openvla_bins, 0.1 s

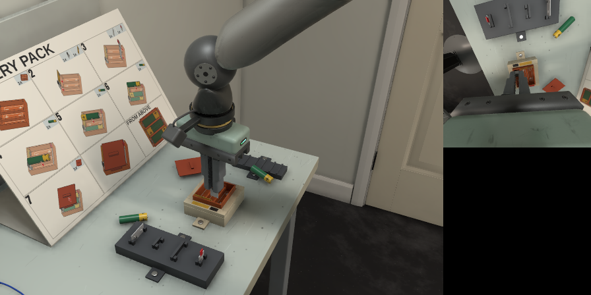R -13 60 799, 1 81 58, -84 -31 44, 7. Camera 1387, 0 -82 -57

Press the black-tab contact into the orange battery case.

128 130 130 128 125 126 0
